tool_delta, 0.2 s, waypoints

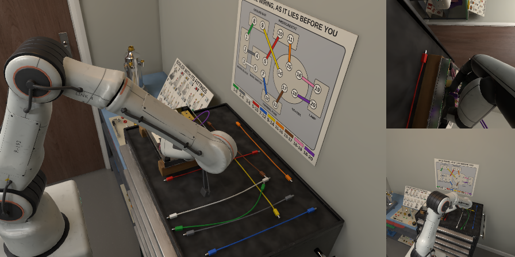R -20 668 783, 22 61 77, -96 0 27, 0, tips 24 51 154, 26 81 155, 9 60 102, -14 57 91, -30 55 82. Base. Camera 740, 0 60 80, 100 0 0

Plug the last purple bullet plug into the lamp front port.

R496500500500500500505t501496502i498505503m500501502r500501502l500500501 B500500500
